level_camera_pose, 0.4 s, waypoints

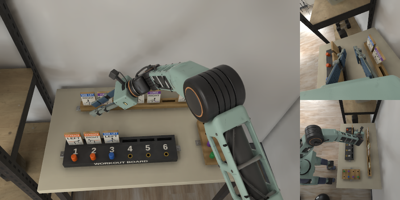R -177 786 549, -77 64 0, 1 1 100, 32. Base. Camera 1757, 3 80 60, 100 -3 0
R456697387423564500501501600032 B500500500

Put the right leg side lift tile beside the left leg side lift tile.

R441699414422562494493500600032
